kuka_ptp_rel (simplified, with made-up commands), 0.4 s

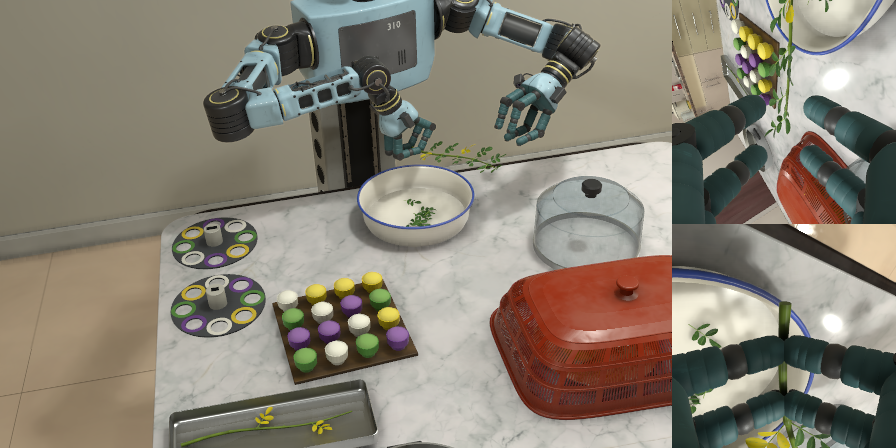R joints 83 46 -81 132 86 -72 -15, 356 -24 867, 9 41 -91, -21 90 38, 0, tips 19 -6 109, 19 6 109, -19 6 109, -19 -6 109. L joints 60 48 -44 97 107 -68 -47, 538 99 970, 20 -82 -54, 2 56 -83, 22, tips 18 19 131, 19 -19 131, -19 -19 131, -19 19 131. Torso joints 568. Base. Camera 1795 -715 1786, -78 26 -57, 37 92 -9

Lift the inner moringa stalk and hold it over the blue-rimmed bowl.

R: PTP_REL {A1 -0.02, A2 -0.04, A3 -0.01, A4 -0.10, A5 0.02, A6 0.00, A7 -0.06}
R: GRIP(0.5)
L: PTP_REL {A1 -0.05, A2 0.01, A3 0.00, A4 0.05, A5 -0.01, A6 0.03, A7 0.03}
L: GRIP(22.2)
SET_base({forward -6.2, left -10.4, turn_left -10.75})
